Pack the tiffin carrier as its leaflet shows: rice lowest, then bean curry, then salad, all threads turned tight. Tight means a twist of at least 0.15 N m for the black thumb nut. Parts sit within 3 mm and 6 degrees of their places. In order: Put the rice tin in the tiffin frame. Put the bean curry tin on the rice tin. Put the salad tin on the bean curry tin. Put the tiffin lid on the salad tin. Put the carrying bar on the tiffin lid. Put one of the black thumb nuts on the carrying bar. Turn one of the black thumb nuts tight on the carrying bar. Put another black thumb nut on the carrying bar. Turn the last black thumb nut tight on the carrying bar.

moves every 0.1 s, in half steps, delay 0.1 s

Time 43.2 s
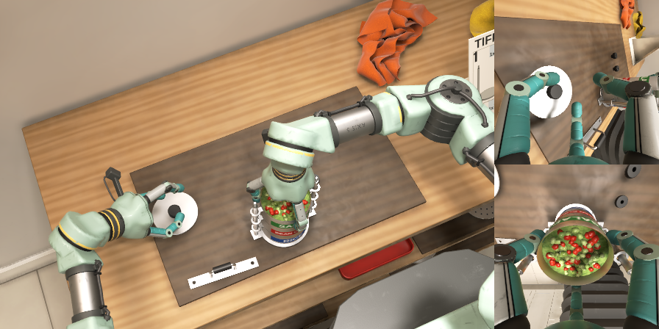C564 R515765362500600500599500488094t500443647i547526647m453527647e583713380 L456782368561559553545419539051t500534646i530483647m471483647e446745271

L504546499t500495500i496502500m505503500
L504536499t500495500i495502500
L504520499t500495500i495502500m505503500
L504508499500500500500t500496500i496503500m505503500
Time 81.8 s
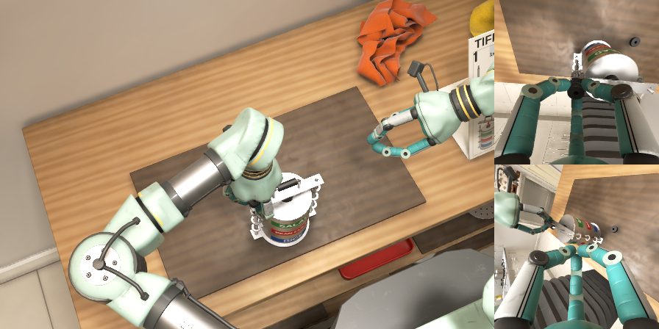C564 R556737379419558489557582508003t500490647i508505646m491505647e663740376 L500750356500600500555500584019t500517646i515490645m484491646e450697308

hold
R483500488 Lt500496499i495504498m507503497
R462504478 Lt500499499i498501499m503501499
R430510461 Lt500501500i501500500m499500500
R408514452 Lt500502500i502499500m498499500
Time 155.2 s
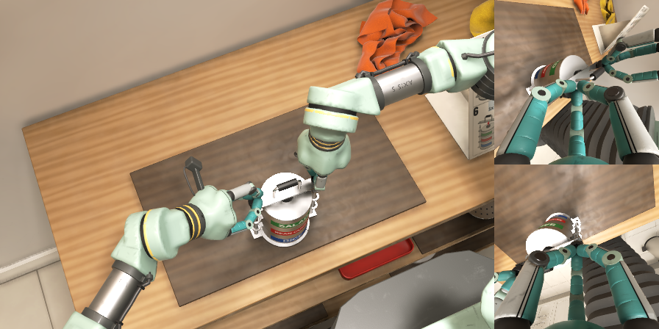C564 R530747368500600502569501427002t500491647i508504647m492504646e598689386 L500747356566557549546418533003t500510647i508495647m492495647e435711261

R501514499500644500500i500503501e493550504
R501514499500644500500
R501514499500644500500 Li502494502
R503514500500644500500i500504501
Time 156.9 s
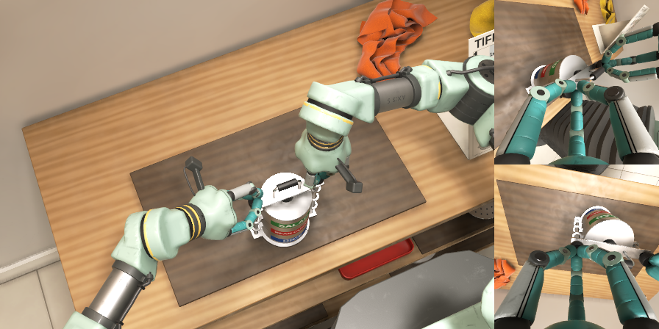C564 R530747368501600501400501498002t500491647i507505646m492504647e594707386 L500747356566557549546418533003t500510647i508495646m492495646e436712261

R503492500500494500500 Li501494502
R503492500499456499500
R503492500497410500500t500499500
R504494499497376500500t500501499i500498499m501500499
R503496497497364500500m502500499
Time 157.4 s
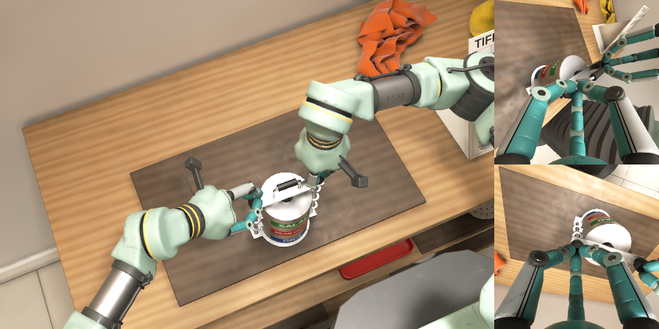C564 R530747368502600500409502458006t500489647i509507648m490504648e595702386 L500747356566557549546418533003t500510647i508495646m491495646e436711261

R503496497497360500500
R501498499499360499500e501470499 Lm497488503
R503498500499360499500i500499500
R503498500497360500500
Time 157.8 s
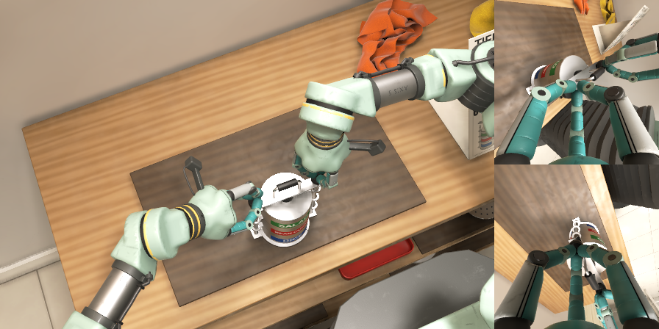C564 R530746368502600501470501405004t500490646i509505647m491504647e596696386 L500747356566557549546418533003t500510647i508495646m491495646e435711261

R503498500497358500500 Lm497488504
R503498500497358500500
R503498500497360500500
R503498500497360500500
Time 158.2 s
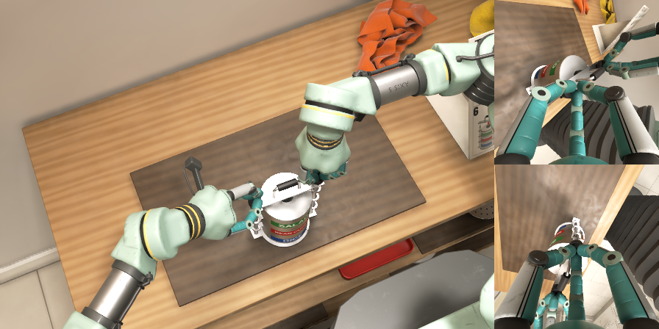C564 R530746368502600501542500409004t500490646i509505647m491504647e597690386 L500747356566557549546418533003t500510647i508495647m492495647e435711261

R503498500497360500500
R501498499497358500500
R501498499500358500500e497478494 Lm497487503
R501500499500366500500
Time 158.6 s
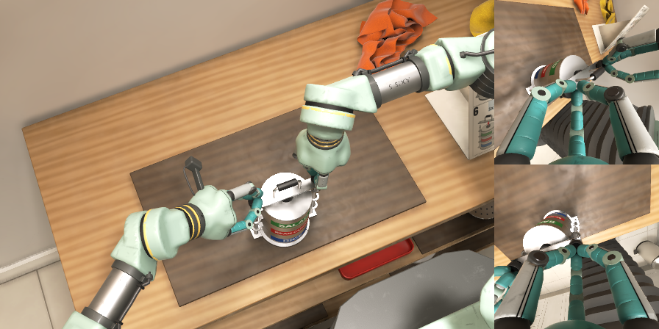C564 R530746368502600501595498470004t500490646i509505647m491504647e597685385 L500747356566557549546418533003t500510647i508495647m492495647e436711261

R503508500500406500500
R504518499499458499500
R503516500499530501500
R503514500501588501500
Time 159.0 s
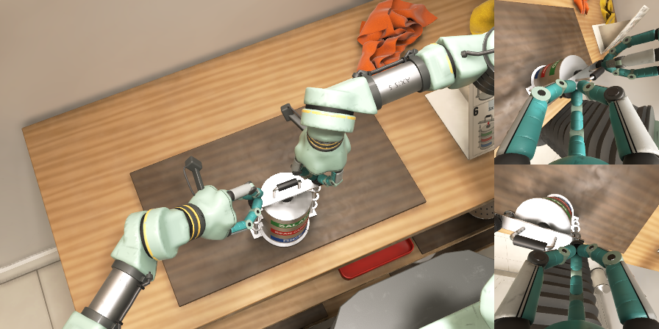C564 R530747367501600501599498515003t500490646i509504647m492504647e597684385 L500747356566557549546418533003t500510647i509495647m492495647e436711261

R503514500501626501500
R503512500501640501500i499501500
R503512500500644500500m500501500e496546507
R503512500500644500500
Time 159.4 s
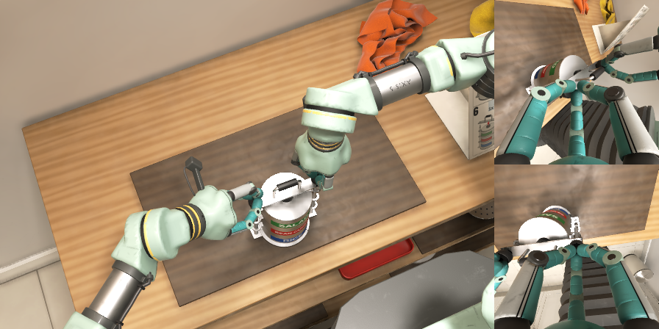C564 R530747367501600501582500443003t500490646i509504646m492504646e597688385 L500747356566557549546418533003t500510647i509495647m492495647e436711261

R503512500500644500500t500501501
R503512500503644500500 Lm497488502
R503512500501644499500t500500501
R504512499501644499500t500499501i499501500m499500501
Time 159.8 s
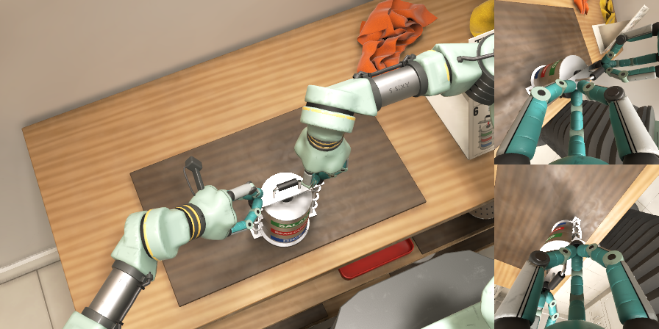C564 R530748368501600501513501401002t500492646i508505646m492505646e596694386 L500747356566557549546418533003t500510647i508495647m492495646e436711261

R504512499500644500500 Li501495502
R504512499500644500500t500498501e493556501 Lm497488503
R504512499500644500500e492556500
R503512497500644500500
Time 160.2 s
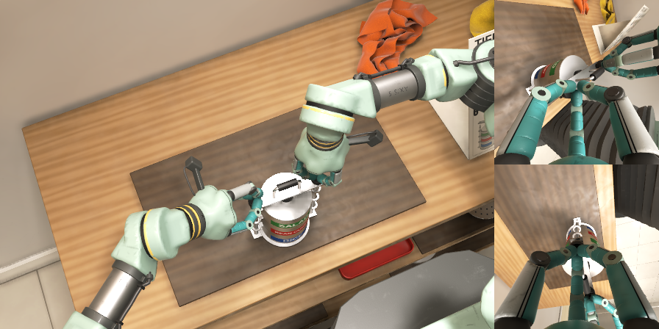C564 R530748368501600501436501424001t500492646i508505646m493505646e596701386 L500747356566557549546418533003t500510647i508495647m492495646e436711261

R503512497501646501500t500497501m498499501
R503512497500638500500i499502501m497499501 Li501494501
R504512499500598500500
R504512499499554499500m496499501
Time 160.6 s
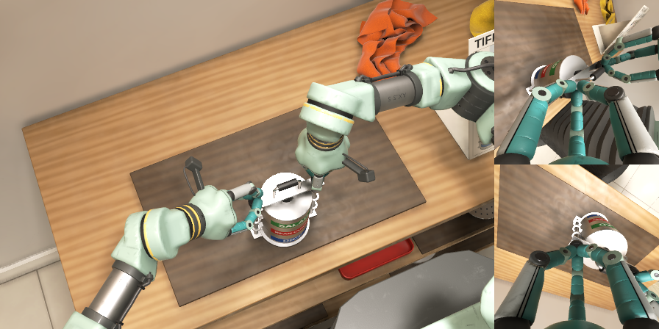C564 R530748368501600501401501484001t500492646i508504646m493505646e594707386 L500747356566557549546418533003t500510647i508495647m492495646e436712261

Rt500497501i499503501
Rm496499502
Rt500496502
R504510499t500492502i504507502m492501502 Lm497488504
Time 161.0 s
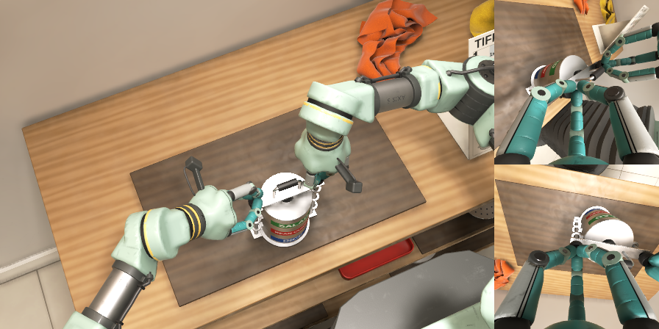C564 R530748368501600500400501498001t500491646i507503646m492505646e594707386 L500747356566557549546418533003t500510647i508495647m492495646e436712261

R504496499t500481501i514512501m483506501
R504482499500494500500t500477501i518514501m479509501
R504478502500460500500t500484500i518512501m480509501
R503482500500420500500t500499499i506502500m495504500
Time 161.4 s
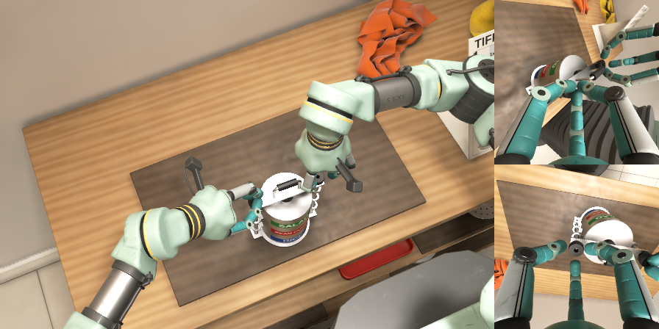C564 R530746368501600500400501492041t500470647i522516647m475512647e594705386 L500747356566557549546418533003t500510647i508495647m492495647e436712261

R503492500500390500500t500505500i499497500m504500500
R501496499500378500500t500506500i497495500
R503498500499374499500m505499500
R503498500499374499500e506474500 Li500494501
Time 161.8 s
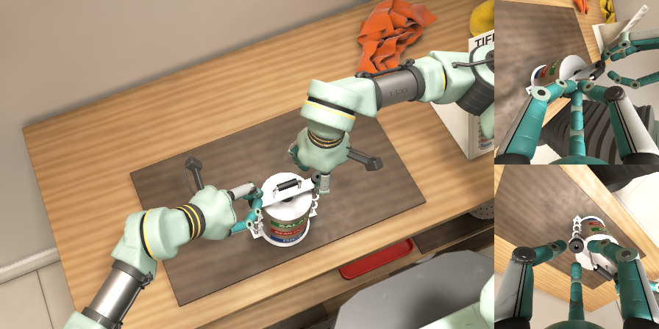C564 R530745368501600501428501431034t500476647i522512647m478512647e596699386 L500747356566557549546418533003t500510647i508495647m492495647e436712261

R503498500497374500500
R501498499499374501500i499500500
R503498500499374501500
R503498497500374500500
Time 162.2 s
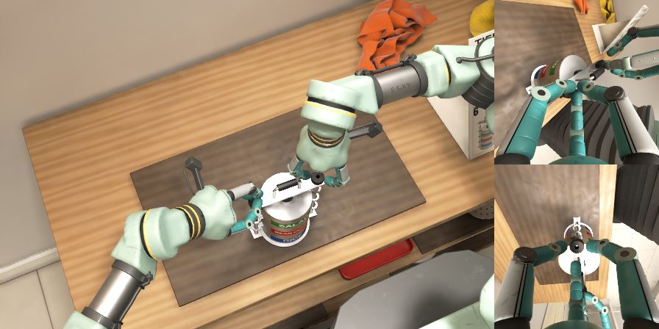C564 R530745368501600501504501400031t500476647i521512647m480511646e597694386 L500747356566557549546418533003t500510647i508495647m492495647e436711261

R503500497499374499500
R501498499499374499500 Lm497487503
R503498500497374500500
R503496500499374501500
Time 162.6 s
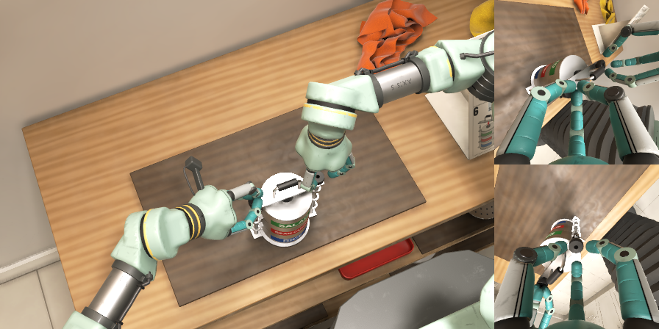C564 R530745368501600500571499429031t500476647i521512647m480512647e597688386 L500747356566557549546418533003t500510647i508495647m492495647e435712261

R503498500499372501500e503482497
R503498500500380500500
R503500500500414500500
hold
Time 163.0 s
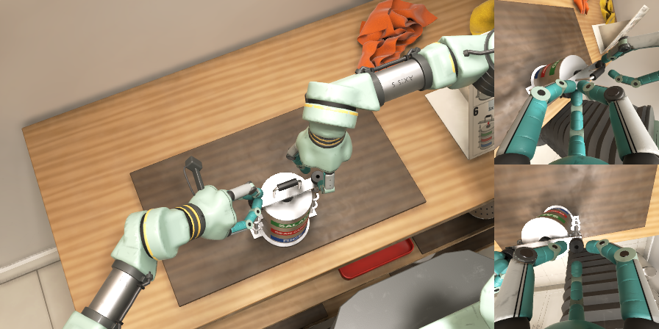C564 R530745368501600500599499485031t500476647i521512647m480512647e598685385 L500747356566557549546418533003t500510647i508495647m492495647e435712261

R501498499
hold
hold
R503510500
R503524500499500501500 Lm496487502
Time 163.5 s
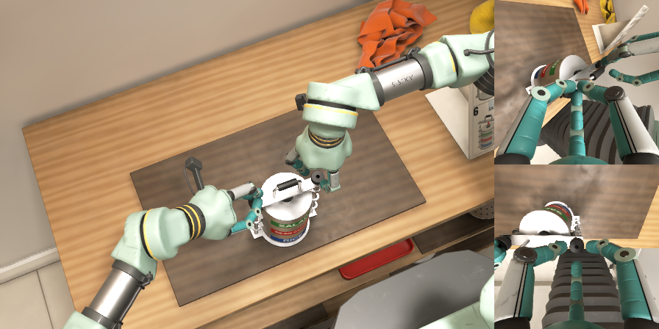C564 R530745368500600500599500487031t500476647i521512647m480512647e598685385 L500747356566557549546418533003t500510647i508495647m492495647e435712261

R503534500 Li500495502
R503532500
R503520500
hold
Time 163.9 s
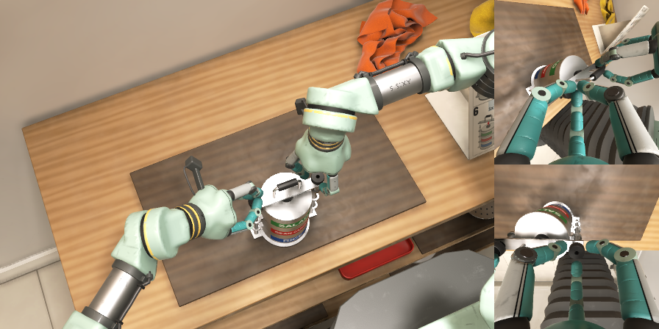C564 R530751368500600500599500488031t500476647i521512647m480512647e598689386 L500747356566557549546418533003t500510647i507495647m491495646e436712261

hold
hold
Rt500504500i496498500m504498500 Lm498488504
Rt500505500i495497500m505497500
Rt500505500 Li502494501
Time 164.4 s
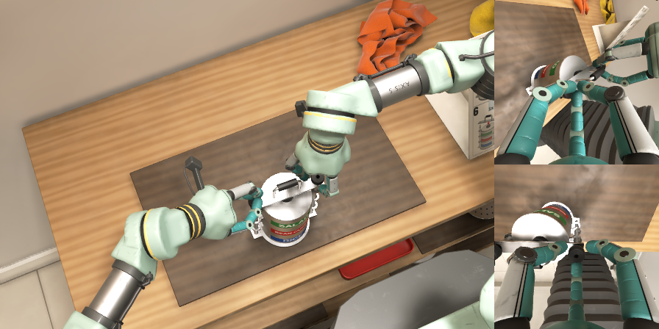C564 R530751368500600500599500487026t500479647i518511647m482510647e598689386 L500747356566557549546418533003t500510647i508496647m492495647e435712261

Rt500505500i495497500m505497500
Rt500505500i495497500m501499500 Lm497487503
Rt500504498i495497497m505497497
Rt500511494i486492491m515491491
Rt500515492i482489488m520488488
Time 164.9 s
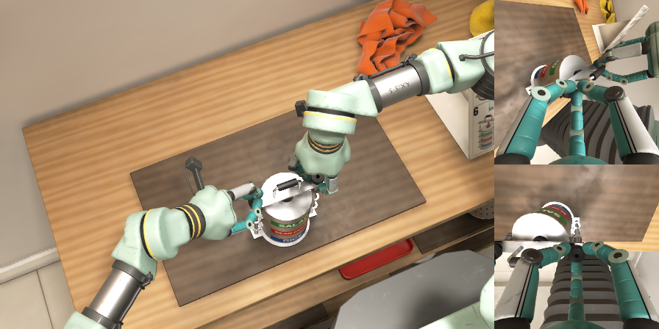C564 R530751368500600500599500487020t500482647i515509647m484509647e598689386 L500747356566557549546418533003t500510647i508495646m492495647e436712261

R503498500500502500500m519489489
R503498500500514500500i483490490
R503498500500526500500
R503498500500536500500m518491490
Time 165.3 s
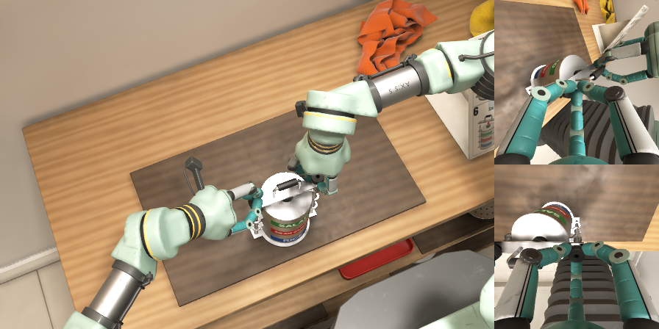C564 R530751368500600500598500481018t500483646i515508646m486508646e598689386 L500747356566557549546418533003t500510647i508495646m492495647e436712261

R503496500500540500500
R503498500500542500500t500516492i479490488m519488489
R503498500500544500500t500518490i476489485m520486486 Lm496487503
R503498500500544500500t500520489i473488483m522484484
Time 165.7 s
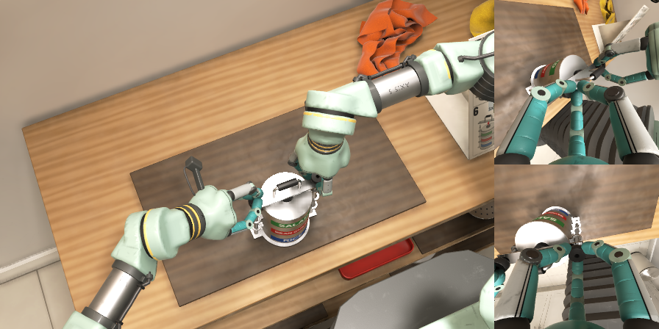C564 R530751368500600500592500461018t500483646i516507646m487510646e598691386 L500747356566557549546418533003t500510647i508495646m492496647e436712261

R503496500500542500500i473489483
R504496502500534500500m521484485
R504496502500524500500i472490483m520482485
R504496499500518500500 Li501494502m496486504
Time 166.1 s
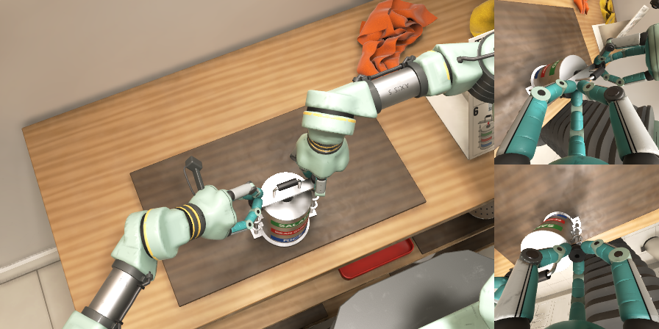C564 R530751368500600500580500440017t500483646i516505646m488511646e598692386 L500747356566557549546418533003t500510647i508495646m492495646e436712261

R504496499500514500500i472492483m520480484
R501496499500514500500
R501496499500516500500i472494484m519479484
R501496499500524500500
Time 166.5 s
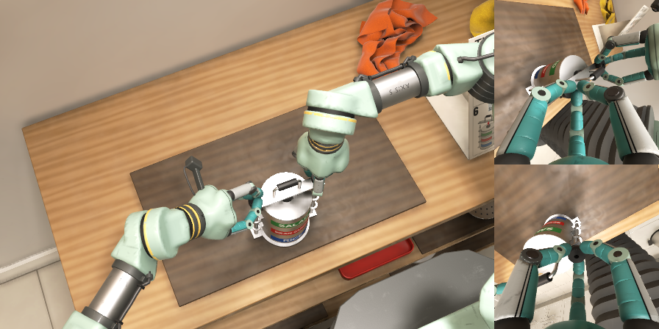C564 R530751368500600500575500434017t500484646i516505646m488511646e598692386 L500747356566557549546418533003t500510647i508495647m492495647e435712261

R503496500500530500500
R503496500500530500500i471496484m519477484e499514501
R503496500500524500500 Li502494502
R501496499500518500500i471497484m518476484
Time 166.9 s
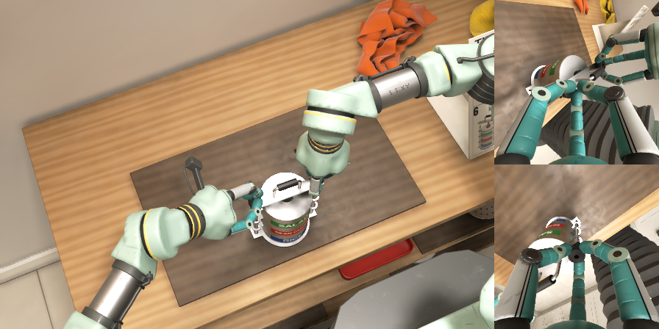C564 R530751368500600499565500424017t500484646i515504646m488512646e598694387 L500747356566557549546418533003t500510647i508495647m492495647e436711261

R501496499500516500500
R503498500500500500500t501518490i471499484m518474483 L503498500500500500500
R503498500
hold
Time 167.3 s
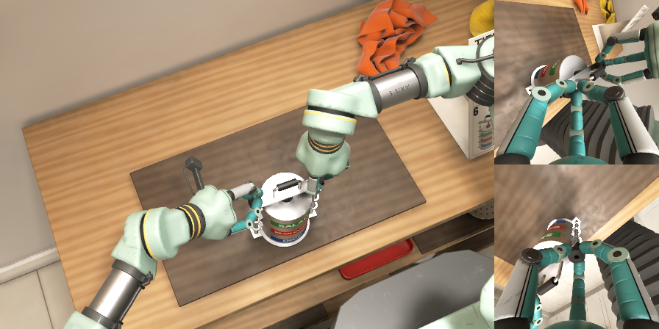C564 R530752368500600499561499421017t500484646i515504646m487512646e598694387 L500747356566557549546418533004t500510647i508494647m492494647e436711261

Rt501518490i470500484m517473483 Lm496489503
Li502498500m496490502
Rt501516492i475495486m519479484 L503502497t500502500i503497500m494490502
Rt500507497i490498496m508491495 L497488494t500511500i512493500m485486501
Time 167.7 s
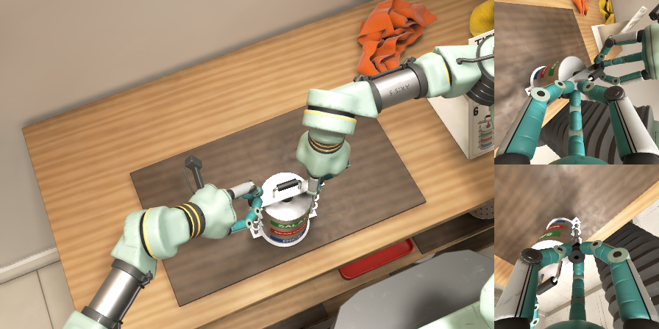C564 R530752368500600499562499422017t500484646i514505646m486512646e598694387 L500747356566556549546417533006t500510647i509492647m492492647e436711261

Rt500499500i501500500m501500500 L492468488t500519500i521488499m476481500
Rt500498500i502501500m499500500 L474442475t500520500i524488498m470479498
Rt500497500i502502500m497500500 L456424459i513495499m480490498
Rt500496500i502502500m496500500 L432424443i504500500m497504499
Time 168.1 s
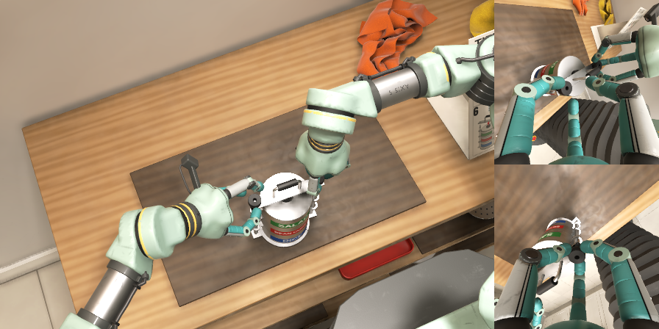C564 R530751368500600499562499421022t500482646i518506646m485514647e598694387 L495739353566557549546418533058t500531647i530481646m465473646e435708257

R503496497t500493500i506506500m492501499 L415436429i498503501m506509500
R503482497i505506500m493500499 L409450424m507508501
R503460497t500496501m495500500 L410460423
R516436499500500508500t500498501 L427468437m502502500
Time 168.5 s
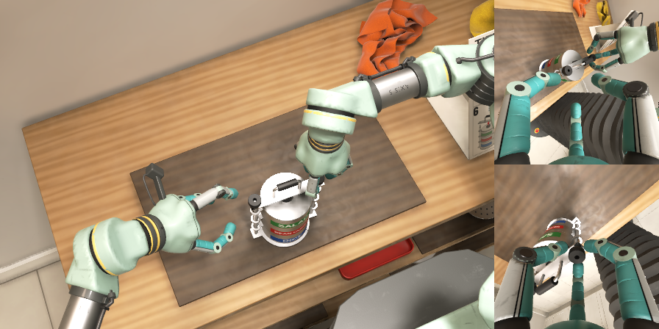C564 R530750368500600499562499421034t500475646i522511646m478514646e598693387 L482731342566557549546418533052t500533647i529483647m470482647e437705242

R532424502497500520500i501502500m499499500 L446476452
R552428506498500532500t500499500m500499500 L471484472m501501500
R565444507495500541500
R572462506495500544500
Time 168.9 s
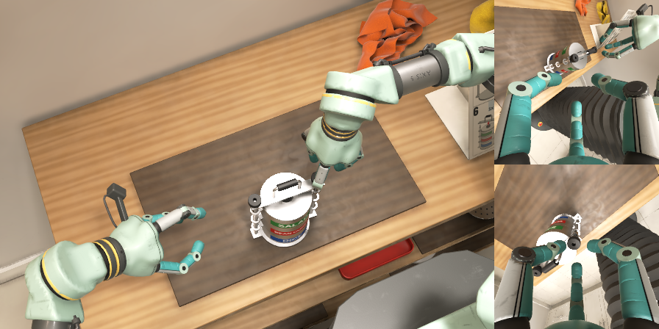C564 R536737368484599498561508421037t500474647i523513646m477513646e612690390 L472727334566557549546418533050t500533647i529484647m471483647e438704236

R573472505495500547500
R571476505495500547500
R569476503495500547500
R571476505495500547500
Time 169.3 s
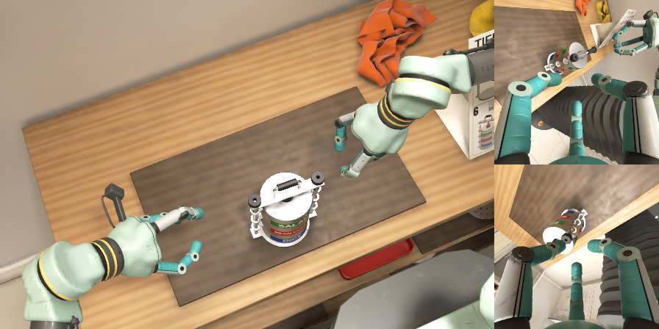C564 R546733370461592495558520421037t500473647i523513646m477513646e636700391 L473727335566557549546418533050t500533647i529484647m471483647e438704236

R571478505495500547500 L503498497
R573478505495500547500
R571480505495500547500
R565480504495500544500
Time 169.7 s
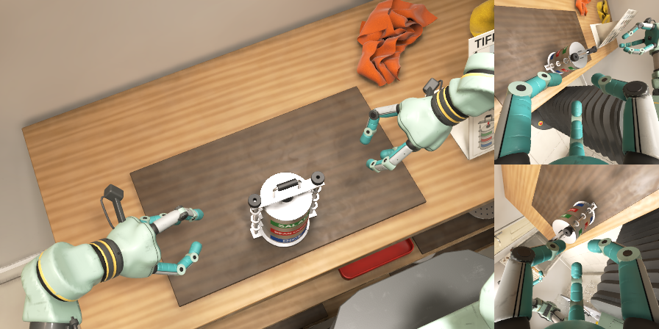C564 R557729370437578493550533420037t500473647i523513646m477513646e660712385 L473727334566557549546418533050t500533647i529484647m471483647e438704235

R556482504496500540500
R540486504498500527500
hold
R507496499
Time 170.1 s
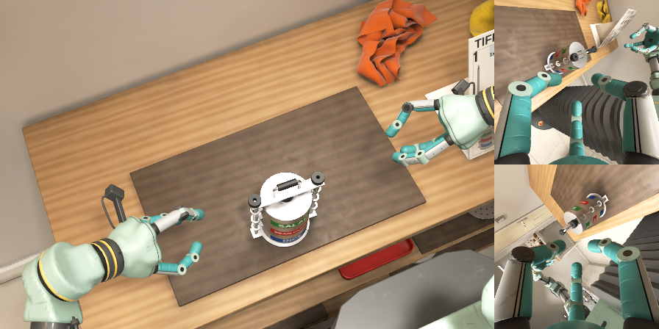C564 R565726371423563492542541419037t500473647i523513646m477513646e675719377 L473727334566557549546418533050t500533647i529484647m471483647e438704236

hold
hold
hold
hold
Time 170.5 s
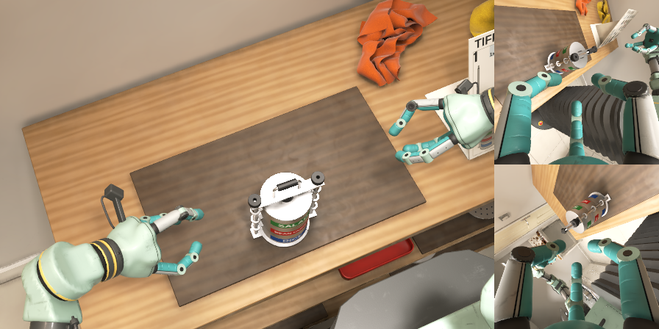C564 R565726371422562492542542419037t500473647i523513646m477513646e675719377 L473727334566557549546418533050t500533647i529484647m471483647e438704236

hold
R503500497
hold
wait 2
R503498497
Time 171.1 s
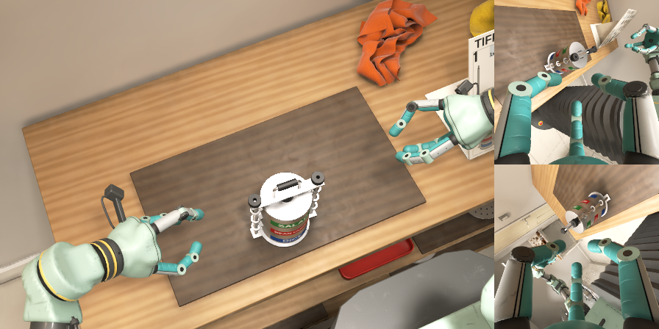C564 R565727371422562492542541419037t500473647i523513646m477513646e675719376 L473727334566557549546418533050t500533647i529484647m471483647e438704236

hold
hold
hold
hold
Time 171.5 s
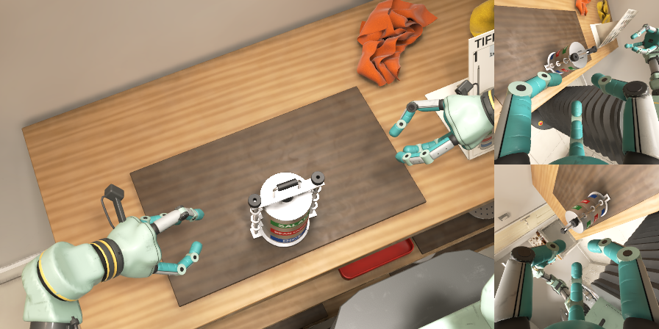C564 R566727371422562492542541419037t500473647i523513646m477513646e675719376 L473727334566557549546418533050t500533647i529484647m471483647e438704236

hold
hold
hold
hold
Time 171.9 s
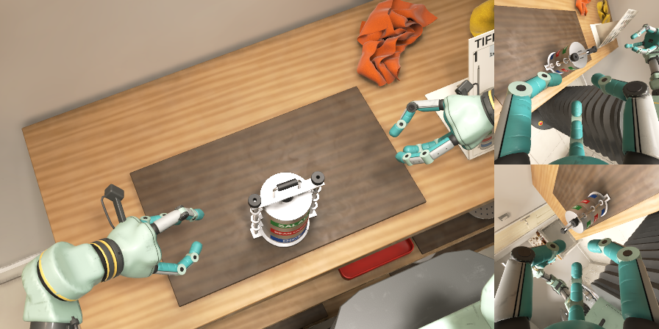C564 R566727371422562492542541419037t500473647i523513646m477513646e675719376 L473727334566557549546418533050t500533647i529484647m471483647e438704236

done
